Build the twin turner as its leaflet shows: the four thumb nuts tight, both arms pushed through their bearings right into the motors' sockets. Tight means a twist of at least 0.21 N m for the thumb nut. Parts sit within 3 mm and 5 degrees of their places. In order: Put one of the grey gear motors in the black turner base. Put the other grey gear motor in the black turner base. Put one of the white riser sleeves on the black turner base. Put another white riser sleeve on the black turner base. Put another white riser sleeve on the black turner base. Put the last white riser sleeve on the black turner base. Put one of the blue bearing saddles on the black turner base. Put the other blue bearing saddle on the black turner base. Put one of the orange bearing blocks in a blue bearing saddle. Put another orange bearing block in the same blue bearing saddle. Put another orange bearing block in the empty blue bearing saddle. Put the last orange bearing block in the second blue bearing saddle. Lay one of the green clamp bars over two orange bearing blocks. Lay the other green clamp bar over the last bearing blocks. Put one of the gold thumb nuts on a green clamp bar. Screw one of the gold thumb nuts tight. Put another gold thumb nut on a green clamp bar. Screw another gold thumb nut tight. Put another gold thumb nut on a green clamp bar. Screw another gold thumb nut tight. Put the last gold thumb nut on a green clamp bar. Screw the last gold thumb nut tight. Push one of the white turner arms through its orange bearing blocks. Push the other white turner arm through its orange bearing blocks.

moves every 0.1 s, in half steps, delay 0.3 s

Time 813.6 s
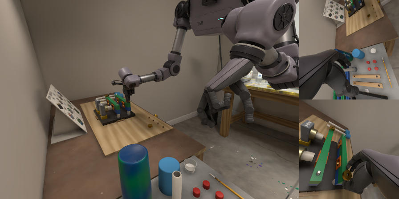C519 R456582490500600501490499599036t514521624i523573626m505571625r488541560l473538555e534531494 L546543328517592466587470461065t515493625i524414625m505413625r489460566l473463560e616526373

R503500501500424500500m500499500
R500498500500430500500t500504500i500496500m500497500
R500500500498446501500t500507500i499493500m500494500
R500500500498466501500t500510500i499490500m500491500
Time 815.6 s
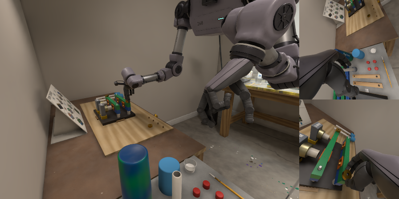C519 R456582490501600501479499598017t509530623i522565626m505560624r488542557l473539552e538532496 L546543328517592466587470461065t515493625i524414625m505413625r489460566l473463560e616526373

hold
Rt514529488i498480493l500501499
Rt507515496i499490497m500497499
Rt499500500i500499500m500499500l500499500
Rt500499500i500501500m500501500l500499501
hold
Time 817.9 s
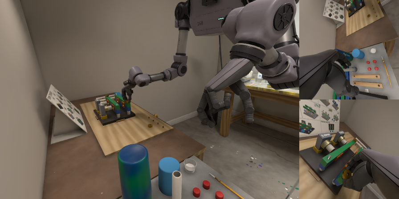C519 R456582490501600501430500572025t515526624i522567626m505567625r489540566l473538559e549534505 L546543328517593466587470461065t515493625i524414625m505413625r489460566l473463560e616526373

Rt503526491m500490495
R500500500500512500500t503523492m500491496r500500497l500500498
R499500498500532500500t503523492r500500497l500500498
R499500498500548500500t503524491m500491496l500500498
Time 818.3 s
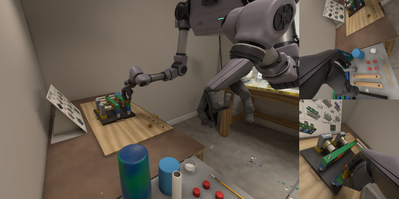C519 R456582490501600501428500569020t515528624i522565626m505562625r489540565l473538558e549534505 L546543328517592466587470461065t515493625i524414625m505413625r489460566l473463560e616526373

R500500500500552500500t505527490i499484495m500489495r500500497l500500498
R500500500500550500500t508530488i499483494m500486494l500501498
R501500502500552500500t510532487i499483494r500501497l500501498
R503500501502548499500t512532487l500501498
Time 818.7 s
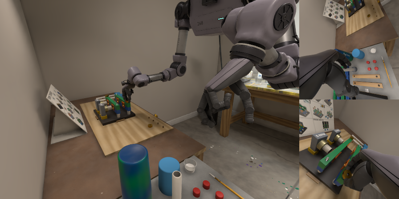C519 R456582490500600501439500579020t512529624i522564625m505563625r489540561l473538555e546533501 L546543328517592466587470461065t515493625i524414625m505413625r489460566l473463560e616526373

R500500500502544499500t514532487m500485493r500501498l500501498
R499498498500534500500i498482493m500487494r500501499
Rt513530488i498480493m500493497r500501499l500501499
hold
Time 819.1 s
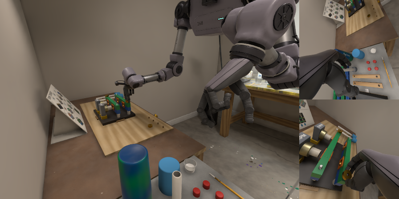C519 R456582490500600500471500596019t508529623i522564625m505563625r488541558l473539553e538532496 L546543328517592466587470461065t515493625i524414625m505413625r489460566l473463560e616526373

hold
Rt514530487r500501499
Rt508515496i499489497m500497499r500501500
Rt499500500i500499500m500499500r500499500
Rt500499500i500501500m500501500r500499501
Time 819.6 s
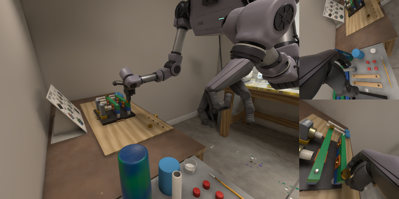C519 R457582490501600501490499599015t510532623i522565626m505558623r488543556l472540551e535531494 L547543328517592466587470461065t515493625i524414625m505413625r489460566l473463560e616526373

hold
Rt502500500i500501500m500501500
Rt502500500i500501500
Rt502496500i500505500m500505500
Rt505493500i501506499m500510500r500499504l500499504
R496500501500500500500t507493500i500504499m500511500r500499505
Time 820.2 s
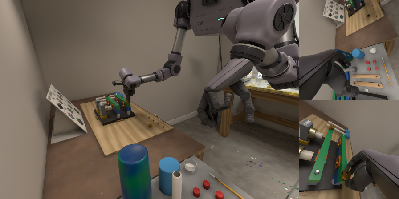C519 R457582490501600501490499599019t508529623i522567626m505560624r488542557l472540551e535531494 L546543328517592466587470461065t515493625i524414625m505413625r489460566l473463560e616526373

Rt505497501i500501500m500508501r500499506l500499504
R500500500m500502501r500499505l500499504
Rm500499501r500499504l500499504
R500500500500482500500t500501500l500499503
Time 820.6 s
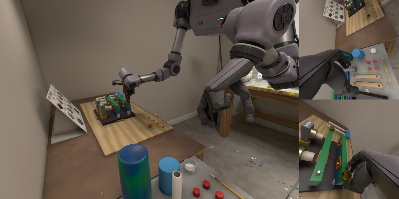C519 R456582490500600501490499599034t513522624i523572625m505570624r489541560l473539554e535531494 L546543328517592466587470461065t515493625i524414625m505413625r489460566l473463560e616526373

R500500500500452500500
R503502501500430500500
R502502499500424500500l500500501
R500500500500430500500t500503500i500495500m500497500
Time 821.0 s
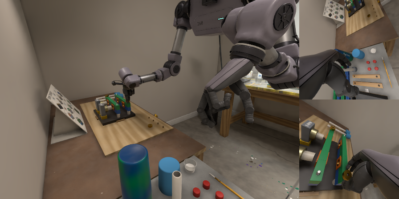C519 R456582490500600501489499599035t515522624i523572626m505572625r489540565l473538558e535531494 L546543328517592466587470461065t515493625i524414625m505413625r489460566l473463560e616526373

R500498500498444501500t500507500i499492500m500493500
R500498500498464501500t500510500i499489499m500490500
Rt500510500i499493499
Rt500499500i500499499m500498500
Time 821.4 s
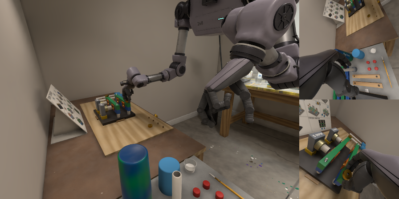C519 R456582490501600501444500583034t515522624i523572626m505571625r489540565l473538559e546534502 L546543328517592466587470461065t515493625i524414625m505413625r489460566l473463560e616526373

R500502500t501512496i499492497m500496497r500501499l500500499
Rt502524491i499485495m500490495r500500497l500500497
R500500500500502500500t503533486i498481494m500486493
R500500500500512500500t504532487r500500497l500500497
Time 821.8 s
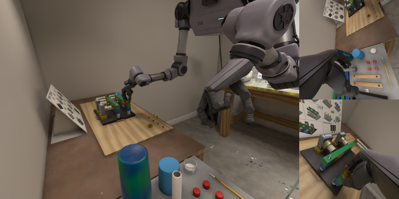C519 R456582490500600501427500569022t515527625i522566626m505564626r489540565l473538560e549534505 L546543328517592466587470461065t515493625i524414625m505413625r489460566l473463560e616526373

R500500500500532500500r500500497l500500498
R500500500500546500500l500500498
R500500500500552500500r500500497l500500498
R501500502500550500500
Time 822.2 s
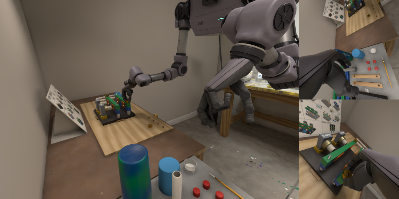C519 R456582490500600501430500571019t514529624i522565626m505563624r489540562l473538557e549534504 L546543328517592466587470461065t515493625i524414625m505413625r489460566l473463560e616526373

R501500502502552499500t511531487m500485494r500501497l500501498
R501500502502550499500
R502498499500544500500t514531487l500501498
R499498498500532500500t515531487m500487494r500501499
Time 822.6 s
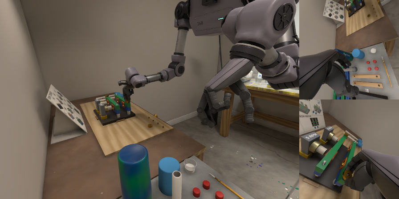C519 R456582490500600500458500591019t508529624i522563625m505563625r489540559l473538554e542533498 L546543328517592466587470461065t515493625i524414625m505413625r489460566l473463560e616526373

R492496498500516500500i498481493m500493497l500501499
hold
Rt513529488i498480493m500494498r500502499l500501499
hold
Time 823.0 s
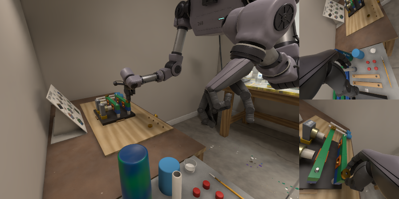C519 R457582490500600501486499599015t510531623i522565626m505557623r488541557l473539552e536531494 L547543328517592466587470461065t515493625i524414625m505413625r489460566l473463560e616526373

Rt507515496i499490497m500497499r500501500
Rt500501500i500499500m500500499r500498501l500500501
Rt500499500i500501500
Rm500501500r500499500
R492498498t502500500i500501500
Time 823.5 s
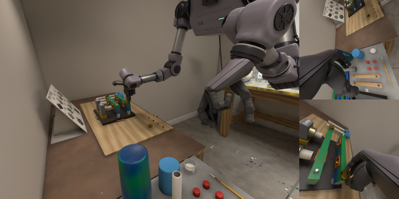C519 R457582490501600501490499599016t510531623i522565626m505558624r488543556l472540551e535531494 L547543328517592466587470461065t515493625i524414625m505413625r489460566l473463560e616526373

Ri500501500m500501500
Rt503497500i500505500m500505500r500500501l500499500
Rt505493500i501506499m500511500r500499505l500498503
Rt507493500i500504499m500512501r500498506l501498505
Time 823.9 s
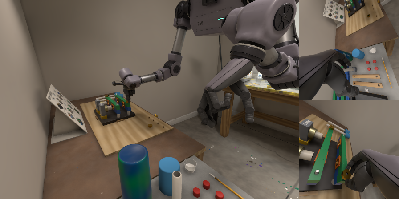C519 R457582490501600501490499599020t508528623i522566626m505560624r488542556l472540552e535531494 L546543328517592466587470461065t515493625i524414625m505413625r489460566l473463560e616526373

Rt504496500r500499506l500499505
Rt502500501m500502501r500500505l500500504
Rm500499501l500500503
R500500500500484500500r500500502
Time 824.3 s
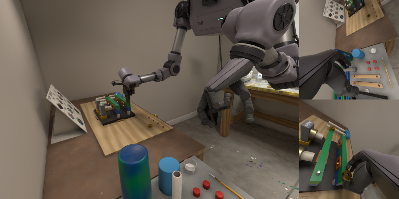C519 R456582490500600501490499599036t514521624i523572625m505572624r489540561l473538556e535531494 L546543328517592466587470461065t515493625i524414625m505413625r489460566l473463560e616526373

R500500500500454500500t500501500m500499500
R503502501500430500500
R503502501499422498500
R500500500498430501500t500504500i500497500m500497500
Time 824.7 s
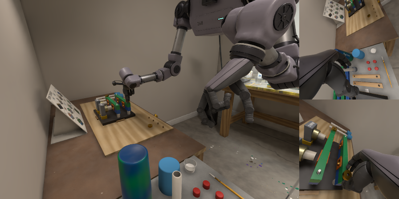C519 R456582490500600501485499599035t515522625i523572625m505572625r489540565l473538559e535531494 L546543328517592466587470461065t515493625i524414625m505413625r489460566l473463560e616526373

R500498500498446501500t500507500i499494500m500493500
R502500499498464501500t500510500i499491500m500490500
R500500500500484500500t500510500i499490500m500490500
Rt500499500i500501500m500498500
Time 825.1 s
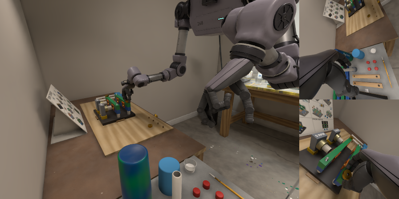C519 R456582490501600501436500577031t515524624i523570625m505570625r489540566l473538559e546534502 L546543328517593466587470461065t515493625i524414625m505413625r489460566l473463560e616526373

Rt501512496i500495498m500496497r500500499l500500499
R500502500498502501500t502525491i499489496m500491495r500500497l500500497
Rt503533486i499484494m500486493
R500498500500512500500r500500497l500500498
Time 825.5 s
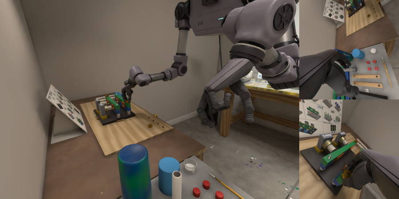C519 R456582490501600501427500569023t515527625i522566626m505563626r489540566l473538559e549534505 L546543328517592466587470461065t515493625i524414625m505413625r489460566l473463560e616526373

R498498501500532500500t504532487i499483495m500486494r500500497l500500498
R497498499500546500500t505531487l500500498
R498498501502550499500r500500497l500500498
R500500500502552499500
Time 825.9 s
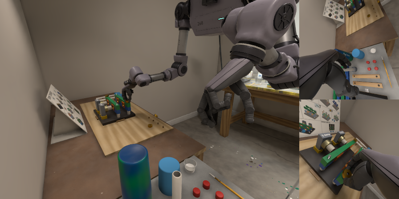C519 R456582490500600500432500573019t514530624i522566625m505563625r489540562l473538556e549534505 L546543328517592466587470461065t515493625i524414625m505413625r489460566l473463560e616526373

R501500502500552500500t511532487i499485495m500485493r500501497l500501498
R501500502500548500500
R500498500502544499500t515532487l500501498
R496498498500534500500i499483494m500489495r500501499l500501498
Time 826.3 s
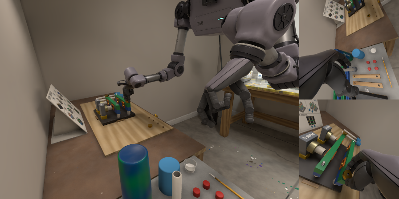C519 R456582490500600500462500593019t508530624i522564625m505564625r489540559l473538554e542533498 L546543328517592466587470461065t515493625i524414625m505413625r489460566l473463560e616526373

Rm500494498
hold
R490496500
Rt514530487i498482493m500493497r500501499l500501500
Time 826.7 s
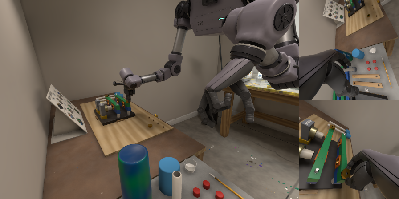C519 R457582490501600500489500599014t510532623i522565625m505557623r488542557l472539551e536531494 L547543328517592466587470461065t515493625i524414625m505413625r489460566l473463560e616526373

Rt508516495i499491497m500496498r500501500
Rt499500500i500500501m500500499r500499500l500499500
R490494500t500499500i500501500m500501500r500499501l500499500
hold
Rt502500499i500501499m500501500
Rt502500500i500501500
Rt503497500i500505500m500505500
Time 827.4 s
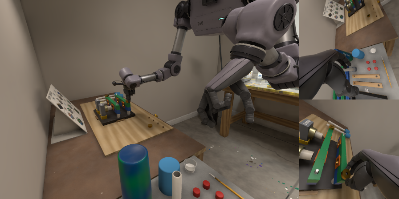C519 R457582490501600501490500599018t508530624i522566626m505559623r488542556l472539551e535531494 L546543328517592466587470461065t515493625i524414625m505413625r489460566l473463560e616526373

R494498499t505492500i501507500m500511500r500499504l500499504
Rt507492500m500513501r500499505
Rt505495500i500502500m500509501r500498506l500499505
Rt502499501m500503501r500499505l500499505
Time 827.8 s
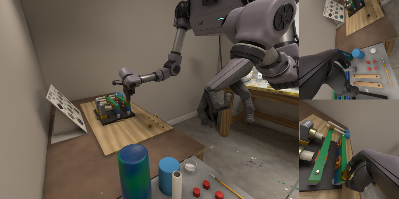C519 R456582490501600500490500600023t509527624i522568625m505562624r488542557l472539551e535531494 L546543328517592466587470461065t515493625i524414625m505413625r489460566l473463560e616526373

Ri500499500m500499501r500500504
hold
Rl500500501
R500500500500498500500
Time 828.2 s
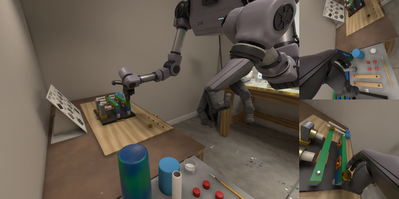C519 R456582490500600500490500599039t516520624i523574625m505574625r489540563l473538557e535531494 L546543328517592466587470461065t515493625i524414625m505413625r489460566l473463560e616526373

hold
R500500500500488500500
R500500500500456500500
R502502499500428500500
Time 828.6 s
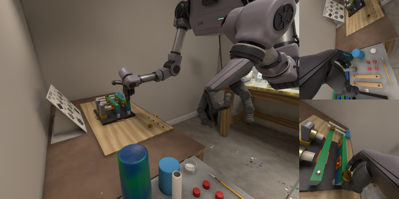C519 R456582490500600500489500599037t515520625i523573625m505573625r489540566l473537559e535531494 L546543328517592466587470461065t515493625i524414625m505413625r489460566l473463560e616526373

R503502501500416500500
R500500500500414500500
R500500500500414500500
R500500500498414501500
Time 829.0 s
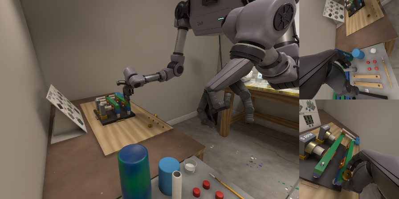C519 R456582490501600500461500592037t515520625i523573625m505573625r489540566l473537559e541533497 L546543328517592466587470461065t515493625i524414625m505413625r489460566l473463560e616526373

R500500500498414501500
R501498502498420501500
R503498501498436501500
R500498500498456501500
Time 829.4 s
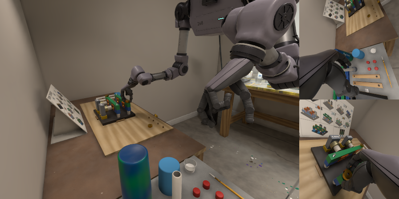C519 R456582490501600501411500546037t515520625i523573625m505573625r489540566l473537559e552534510 L546543328517593466587470461065t515493625i524414625m505413625r489460566l473463560e616526373

R500500500497478499500
hold
R500500500500500500500
hold
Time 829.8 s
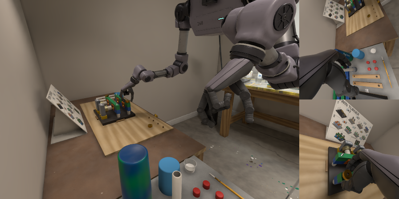C519 R456582490500600501400500507037t515520625i523573625m505573625r489540566l473537559e554532522 L546543328517592466587470461065t515493625i524414625m505413625r489460566l473463560e616526373

hold
R498502501
R497504499t500502500i500499500m500498500
Rt500506500i500495500m500495500
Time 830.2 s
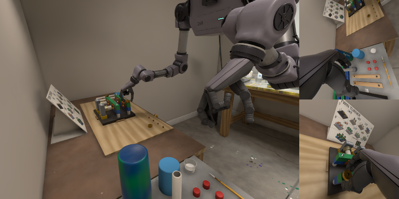C519 R456582490500600501400500505037t515520625i523573625m505573625r489540566l473537559e554531523 L546543328517592466587470461065t515493625i524414625m505413625r489460566l473463560e616526373

Rt500509500i499492500m500491500
Rt500511500i499490500m500490500
Rt500502500i499490500m500495500
Rt500502499i500499500m500499499
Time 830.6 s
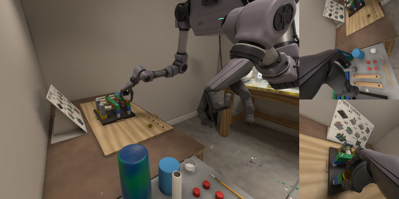C519 R456582490500600501400500506030t515524625i523570625m505569625r489540566l473537559e554531523 L546543328517592466587470461065t515493625i524414625m505413625r489460566l473463560e616526373

R500502500t501515496i500495498m500494497r500500499l500500499
Rt503528491i499490496m500489495r500500497l500500497
Rt504534486i499485494m500485493
Rr500500497l500500497
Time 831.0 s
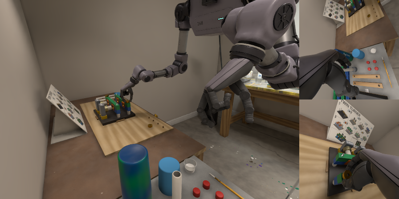C519 R455582490500600501400500506024t515526625i522565626m505564626r489540566l473537559e554531523 L546543328517592466587470461065t515493625i524414625m505413625r489460566l473463560e616526373

Rt504533486i499483494m500484493r500500497l500500498
Rt504532487l500500498
Rt505532487r500500497l500500498
hold
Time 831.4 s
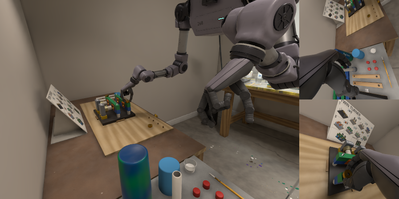C519 R456582490500600501400500506020t514529624i522565625m505563625r489540562l473537556e554531523 L546543328517592466587470461065t515493625i524414625m505413625r489460566l473463560e616526373

Rr500501497l500501498
R500500500498506501500
R500500500498522501500
R499500498500540500500r500501499l500501499
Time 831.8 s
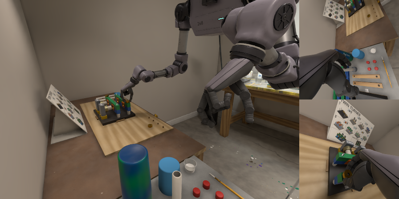C519 R456582490500600501400500506020t514529624i522564625m505563625r489540559l473538554e554531523 L546543328517592466587470461065t515493625i524414625m505413625r489460566l473463560e616526373

R497500499502552499500
R498500501500552500500t509533487r500501499l500501499
R499500503500548500500
R501500502502540499500t513534486i499486495l500501499
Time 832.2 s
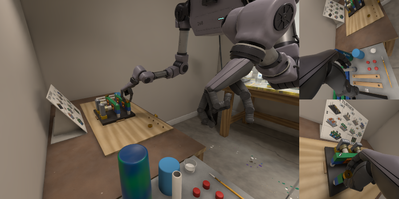C519 R456582490500600500403500525020t511529624i522564625m505564625r488542557l473539552e554532519 L546543328517592466587470461065t515493625i524414625m505413625r489460566l473463560e616526373

R501500502502524499500
hold
Rt508532487m500481492
R503500505502502499500
